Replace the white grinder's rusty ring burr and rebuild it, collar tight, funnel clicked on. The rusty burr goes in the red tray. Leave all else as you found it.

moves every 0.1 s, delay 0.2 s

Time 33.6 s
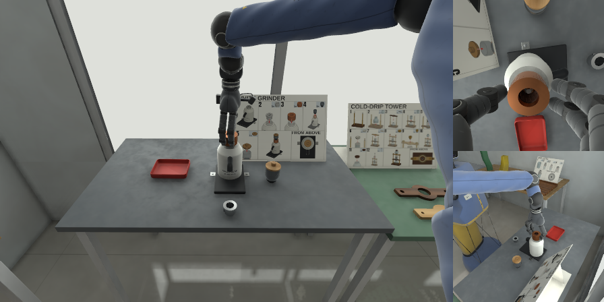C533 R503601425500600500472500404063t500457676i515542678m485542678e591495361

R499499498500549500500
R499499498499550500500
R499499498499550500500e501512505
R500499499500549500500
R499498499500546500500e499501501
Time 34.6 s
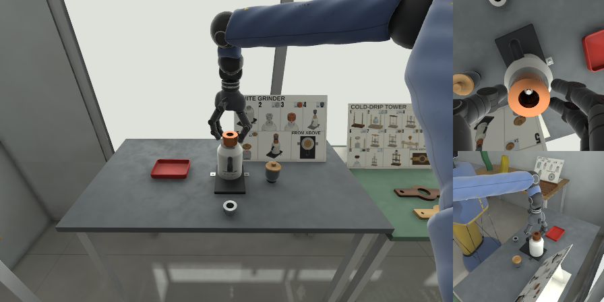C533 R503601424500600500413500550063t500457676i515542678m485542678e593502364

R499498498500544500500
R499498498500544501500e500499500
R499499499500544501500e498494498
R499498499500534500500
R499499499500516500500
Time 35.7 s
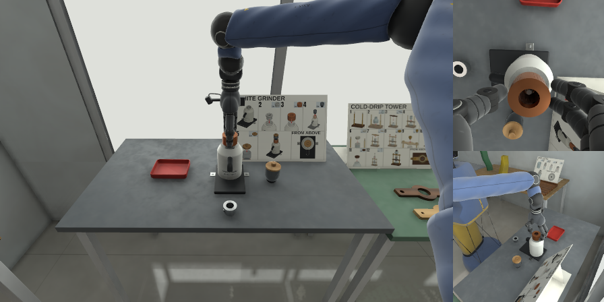C533 R503602424500600500502500600063t500457676i515542678m485542678e593501363

R499499498500497500500t500506499i500497499m500496499
R499499499500489500500t500517495i500489497m500488497
R500499499500479500500t500528489i500480493m500479493
R500498499501466500500t500530489i500478494m500477493e497495498
R499498499501456500500t500532488i500475493m500474492
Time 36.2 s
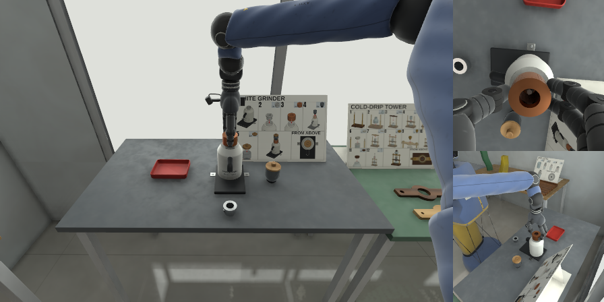C533 R503602424500600499490501599049t500464677i515535678m485535678e592499363

R499498499501451500500e494490497
R499498499500450500500
R499498499501450500500
R499498499501450500500e494490496
R499498499501450499500
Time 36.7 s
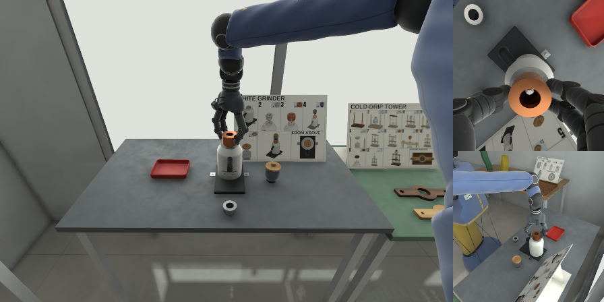C533 R503602424500600499419500559047t500465676i515534677m485535678e591494360

R498498499501450500500e492488495
R498498499500450500500
R498498498500451500500
R498498498501451500500e493489495
R498498498501450500500
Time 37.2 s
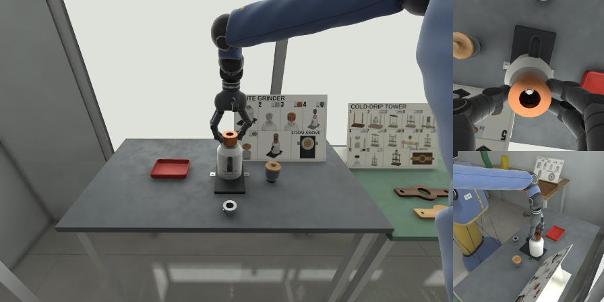C533 R503601425500600499405500470047t500465676i515534677m485534678e587486357

R498498498501450500500e490487494
R498498497500450500500
R498498497500450500500
R498498497501450500500e489487494
R498498497501449500500
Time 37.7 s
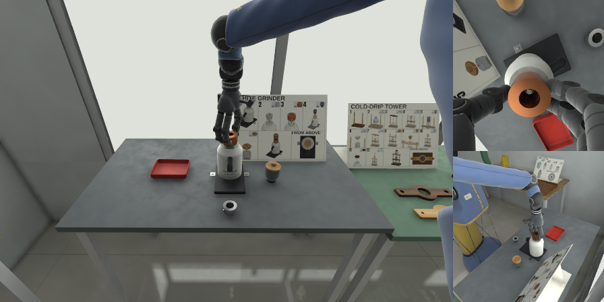C533 R503601425500600500467500406047t500464676i515534677m485534678e582479353

R498498497500448500500
R498498497500447500500e486487492
R499497497501448500500
R499497497501451500500e492493496
R499497497500452501500e499500500
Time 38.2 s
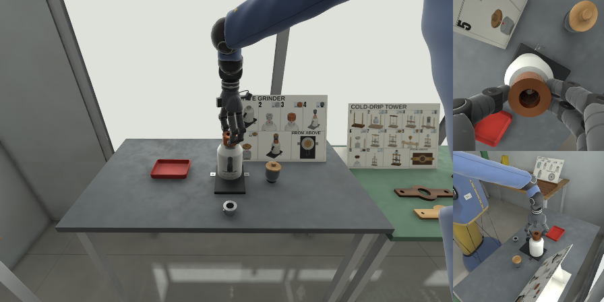C533 R503601425500600500559500419047t500464676i515534677m485534678e575470348

R499497497500452501500e501502502
R499497497501452500500e501503502
R499496497501453500500e501503502
R499496497500453500500e501503502
R499496497500452500500e501503502
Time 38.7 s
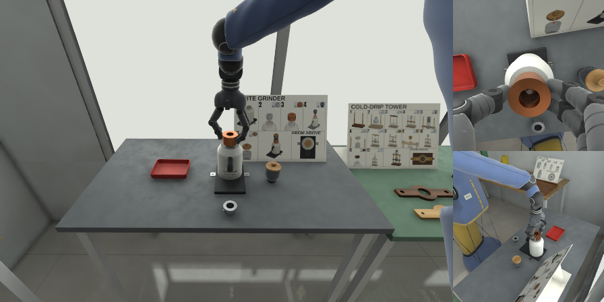C533 R503601424500600500600500497047t500465676i515534677m485534678e575469347

R500496497500452500500e501502502
R500496497500459501500e501502502
R500496498500477501500e501502502
R499496498500492500500e500503503
hold
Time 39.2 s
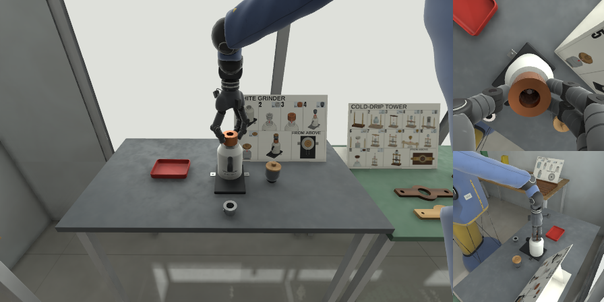C533 R503601424500600500574500567047t500465676i515534677m485534678e575469347

R499496498
R499498499500500500500
hold
hold
hold
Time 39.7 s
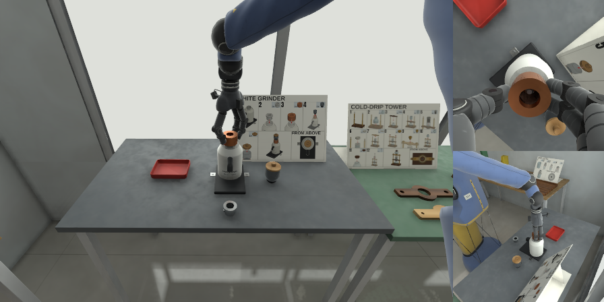C533 R503601424500600500569500573047t500465676i515534677m485534678e574469347

R500497498500501500500t500525492i500482495m500481495e503506504
R500496498500502500500t500509498i500494499m500493499e507509506
R500496498500502501500t500499500i500501500m500501500e508510507
R500496498500504501500t500498500i500502500m500502500e508511508
R500497498500511500500t500497500i500503500m500503500e510516510
R499498498500521500500t500497500i500504500m500504500
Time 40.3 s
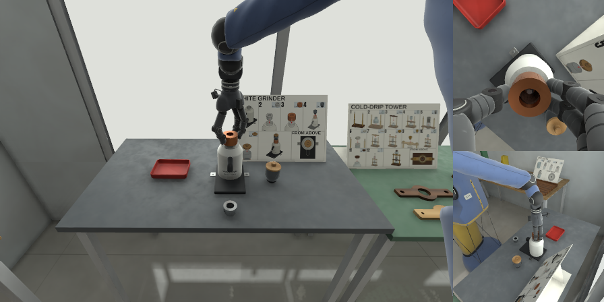C533 R503601424500600500570500571050t500463676i515535678m485536678e577471348

R499499499499535500500t500495500i500505500m500505500
R499498500499546500500
R499499500500550500500
R499499499500550500500
R499499498499549500500e506516510
